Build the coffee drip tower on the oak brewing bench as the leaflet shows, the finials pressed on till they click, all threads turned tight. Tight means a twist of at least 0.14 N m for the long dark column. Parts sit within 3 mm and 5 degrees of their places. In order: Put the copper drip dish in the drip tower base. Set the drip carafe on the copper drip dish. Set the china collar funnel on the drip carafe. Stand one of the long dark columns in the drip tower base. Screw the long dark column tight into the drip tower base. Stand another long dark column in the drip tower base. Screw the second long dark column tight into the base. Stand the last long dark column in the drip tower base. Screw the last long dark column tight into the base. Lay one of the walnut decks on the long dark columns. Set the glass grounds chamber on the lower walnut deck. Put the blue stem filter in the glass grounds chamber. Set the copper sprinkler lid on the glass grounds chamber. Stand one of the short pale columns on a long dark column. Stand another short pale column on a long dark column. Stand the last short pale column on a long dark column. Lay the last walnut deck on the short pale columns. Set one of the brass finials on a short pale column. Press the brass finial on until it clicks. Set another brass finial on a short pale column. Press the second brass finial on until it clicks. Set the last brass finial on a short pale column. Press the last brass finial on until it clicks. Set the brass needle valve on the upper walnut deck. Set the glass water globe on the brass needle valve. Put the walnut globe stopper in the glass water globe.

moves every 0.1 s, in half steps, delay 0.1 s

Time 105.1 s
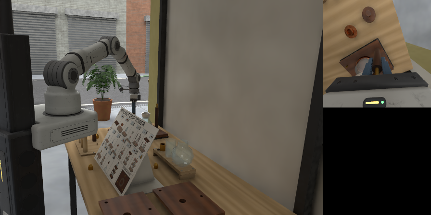C513 R457610691500600500514500599023e430501617

R499498502500618500500
R499498502500618500500
R499498502501618498500
R499498502501618498500
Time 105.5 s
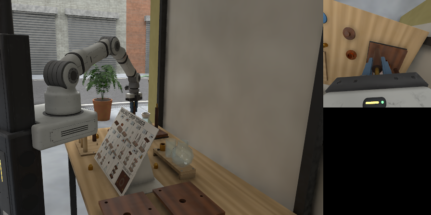C513 R457610691500600500576500565023e430501617

R499498502500618500500
R499498502500618500500
R499498502500620500500
R499498502500620500500
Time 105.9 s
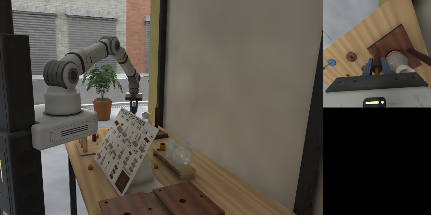C513 R457610691500600500599500487023e430501617

R500498500500618500500
R500498500500618500500
R500498500500618500500
R500498500501618498500
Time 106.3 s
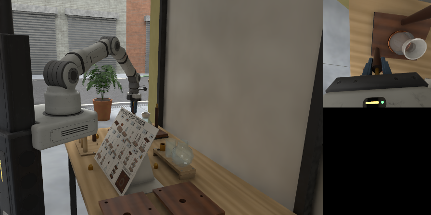C513 R457610691500600500547500412023e430501617

R500498500501618498500
R500498500500618500500
R500498500500618500500
R500498500500618500500
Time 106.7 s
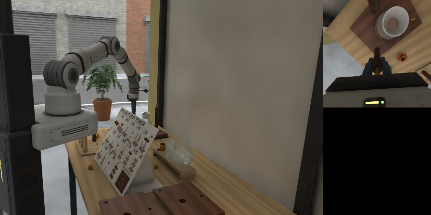C513 R457610691500600500466500406023e430501617

R500498500500618500500
R500498500500618500500
R500498500500620500500
R500498500501620498500
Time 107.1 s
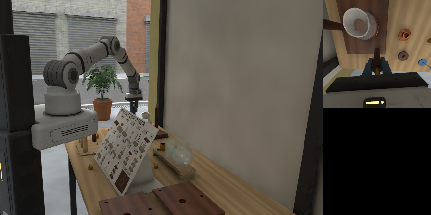C513 R457610691500600500407500462023e430502617

R500498500500610500510
R500496500500570500508
R500496500500530500500
R498500499
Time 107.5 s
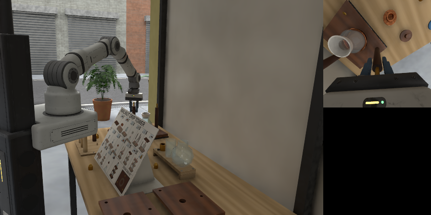C513 R457610691500600501401500514031e430501617

R498502499498492499500
R498500499498452499500
R500498500500410500500
R501500498500386500500
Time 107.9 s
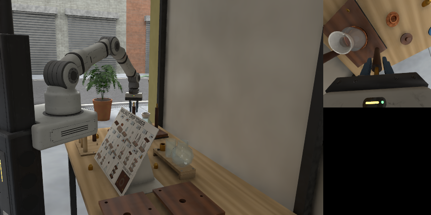C513 R457610691501600500400501493031e430502617

R501500498500382500500
R500500500500382500500
R500498500499382502500
R500498500499382502500
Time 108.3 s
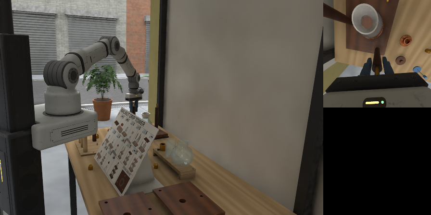C513 R457610691501600500446501416031e430501617

R500500500500382500500
R498500499500382500500
R498500499500382500500
R500498500499382502500
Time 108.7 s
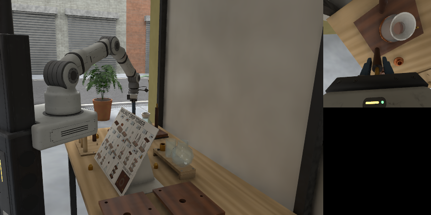C513 R457610691501600500517500401031e430501617

R500498500499382502500
R500500500500382500500
R500500500500382500500
R500500500500382500500
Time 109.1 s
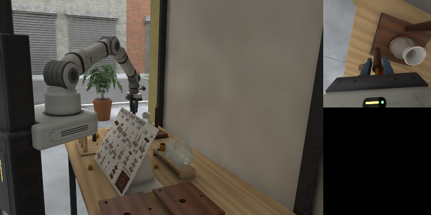C513 R457610691500600500589500455031e430501617

R500500500500382500500
R501500498500382500500
R500498500500382500500
R500498500500382500500
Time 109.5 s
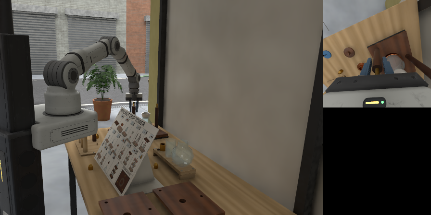C513 R457610691500600500596500527031e430501617

R498500499500382500500
R498500499500382500500
R500498500500382500500
R500498500500382500500
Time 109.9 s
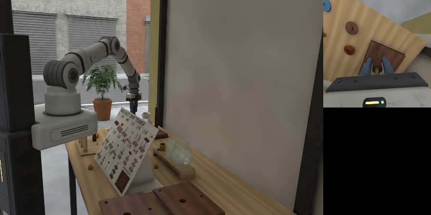C513 R457610691500600500545499589031e430501617

R500500500500382500500
R500500500500380500500
R500500500500380500500
R500500500500382500500
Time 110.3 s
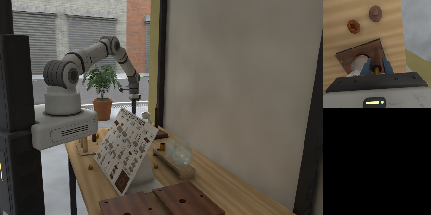C513 R457610691500600500463500593031e430501617

R500500500500390500500
R500498500500428500500
hold
R499498497500496500500
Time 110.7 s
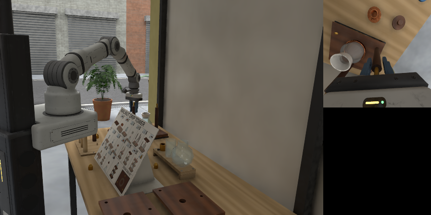C513 R457610691500600500415500553031e430502617

hold
R500500500
R500500500500500500486
R500500500
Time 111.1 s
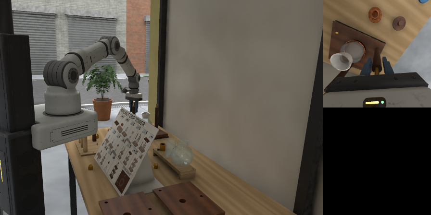C513 R457610691500600500415500553031e430501617

hold
hold
hold
hold
R500498500500508500500
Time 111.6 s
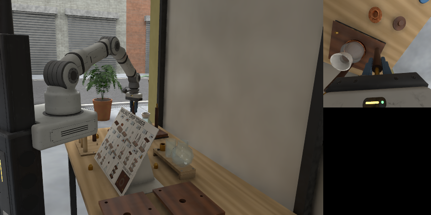C513 R457610691500600500415500553023e430501617

R500498500500546500500
R500498500501590498500
R500498500501614498500
R500498500500618500500
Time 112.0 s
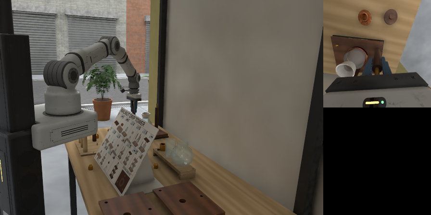C513 R457610691500600500444500583023e430501617

R500498500500618500500
R500498500501618498500
R500498500501618498500
R500498500500618500500
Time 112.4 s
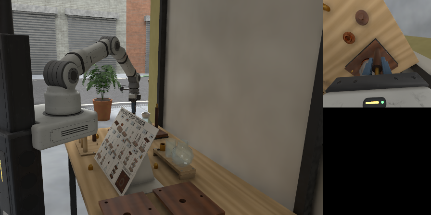C513 R457610691500600500534499594023e430501617

R500498500500618500500
R500498500500618500500
R500498500500618500500
R500498500500618500500
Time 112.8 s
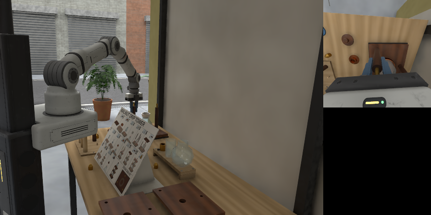C513 R457610691500600500592500538023e430501617

R500498500500618500500
R500498500501618498500
R500498500501620498500
R500498500500620500500
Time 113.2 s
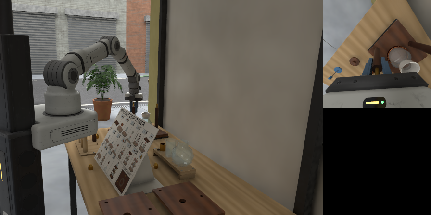C513 R457610691500600500594500467023e430501617

R500498500500618500500
R500498500501618498500
R500498500501618498500
R500498500500618500500
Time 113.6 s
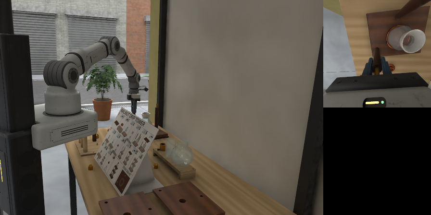C513 R457610691500600500538500407023e430501617

R500498500500618500500
R500498500500618500500
R500498500500618500500
R500498500501618498500
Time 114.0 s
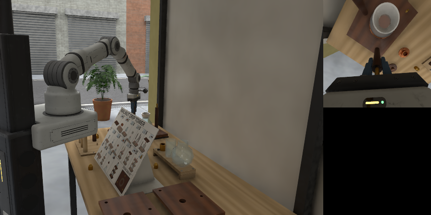C513 R457610691500600500457500410023e430502617

R500498500501618498500
R500498500500618500500
R500496500500618500500
R500496500500612500510
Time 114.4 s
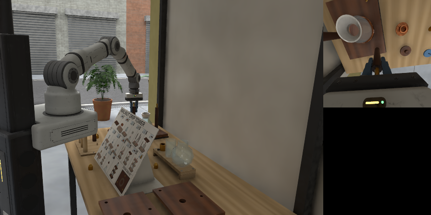C513 R457610691500600500404500472023e430502617

R500496500500572500508
R500496500500530500500
hold
R498502499498492499500
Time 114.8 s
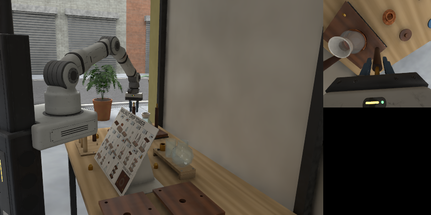C513 R457610691500600500401500515031e430501617

R498502499500454500500
R498500499500412500500
R501498498500388500500
R500500500500382500500
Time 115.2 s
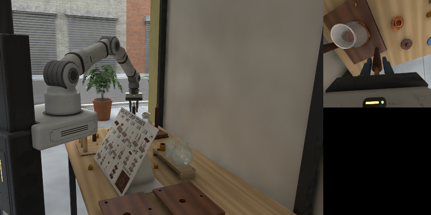C513 R457610691501600500403501474031e430501617

R500500500500382500500
R500500500500384500500
R500498500500384500500
R500498500499384502500
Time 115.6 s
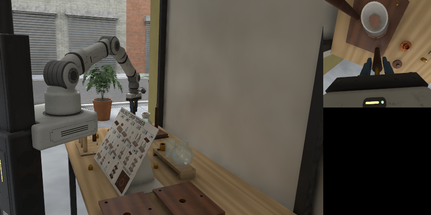C513 R457610691501600501454501411031e430501617

R500500500499384502500
R500500500500384500500
R498500499500384500500
R498498499500390500500
